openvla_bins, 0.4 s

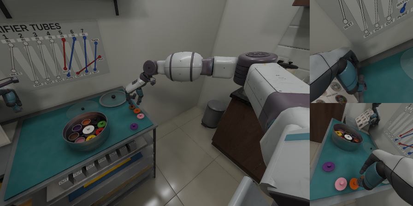R -129 -2 773, -1 79 62, -100 3 -6, 7, tips 21 38 153, 24 78 155, 9 54 93. L -722 28 643, 0 78 62, 69 45 -57, 15, tips 24 -33 133, 26 -83 135, 8 -54 93. Base. Camera 1419, 0 -78 -62

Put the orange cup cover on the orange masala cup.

133 138 141 128 128 128 16 128 128 128 128 128 128 128 128 128 128 128 128 128 128 128 33 128 128 128 128 128 128 128 128 128 128 128 128
